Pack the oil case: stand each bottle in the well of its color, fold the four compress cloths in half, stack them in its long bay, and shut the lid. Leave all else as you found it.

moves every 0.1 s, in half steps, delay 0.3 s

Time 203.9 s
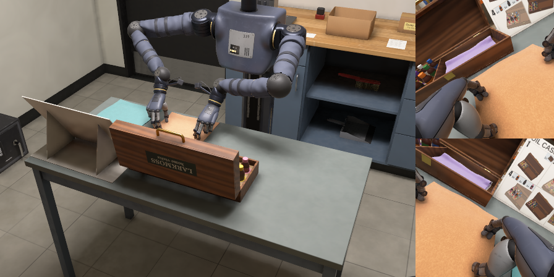C534 R445767679515598489458496409056t515511625i524582625m506582625r490540566l478539560e411691772 L489767659483598504541503591056t515489624i524418625m506418625r490459566l479461559e566695629

Rt500508500r500500499 Lt501492500i499503500
Rt501515498i500494499m500494499r500500497l501500497 Lt501486498i499506499m500506499r500500497l500500498
R500504500t501519497i499493499m500493498 Lt501481497i499507499m500507498
Rt501518497i499492499m500491499r500500497 Lt501480496i500508499m500509498l501500497
Rt500511498i500494499r500500497l501501497 Lt501486498i500507500m500508499r500500497
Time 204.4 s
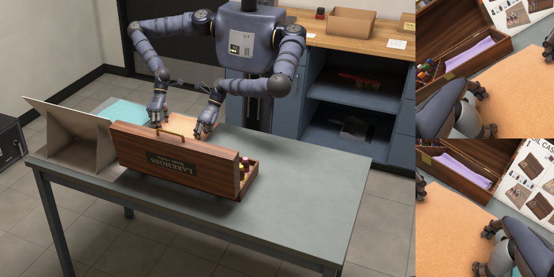C534 R445767679515598489458497409051t515514625i524579625m506580625r490540566l478539559e411691772 L489767659483598504541503591053t515487625i524420625m506419625r490459566l479461559e566695629

R500500500t500503500i500497500 Lt500495500i500504500l501499498
Rt499498501r500500497 Lt500500501i500502500m500504500r500500497l500500498
Rt499496502r500500497l500500498 Lt499502501i500501500r500500497l500500498
Ri500499500m500498500r500501498 Lt499503501m500503501r500500498
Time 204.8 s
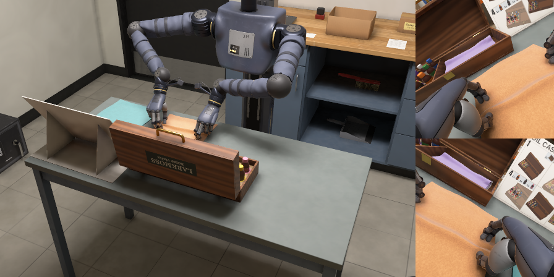C534 R445767679515598489458496409025t516532622i523571624m507574624r490540562l479540555e411691772 L489767659483598504541503591024t516467621i523429625m507427624r490459562l479461556e566695629

Rl500501499 Lt499506502i500500501m500502501r500500502l500500502
Rt500503499i500497500m500495500r500502500 Lt499506502i500498501m500498501r500500507l500500506
Rt500508498i500495500m499493499r499502499 Lt500499500i500501500m500501500r500500506l500500505
Rl500500499 Lt500492498i500505499m499504499r499500500l500499500
